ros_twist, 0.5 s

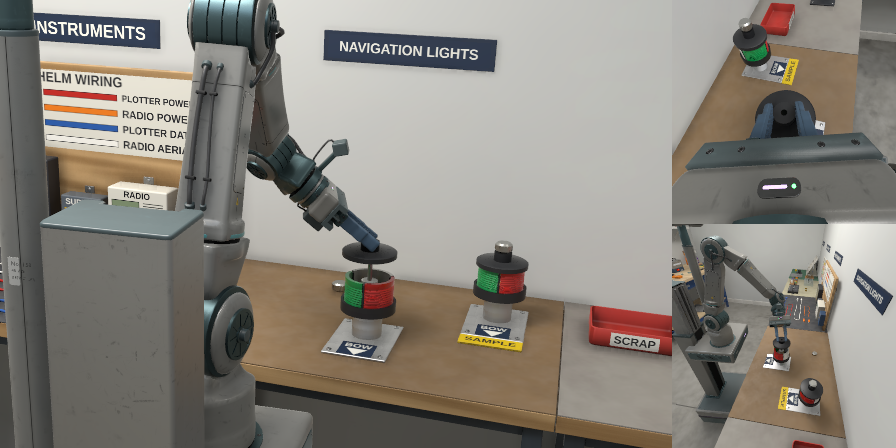R 471 -152 178, 19 -75 -64, -97 -24 -1, 31. Camera -878 -347 601, 94 18 -28, 20 -98 4

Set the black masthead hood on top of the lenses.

twist: {linear: {x: 0.002, y: -0.003, z: -0.019}, angular: {x: 0.00, y: 0.00, z: 0.00}}
gripper: {position: 0.021}
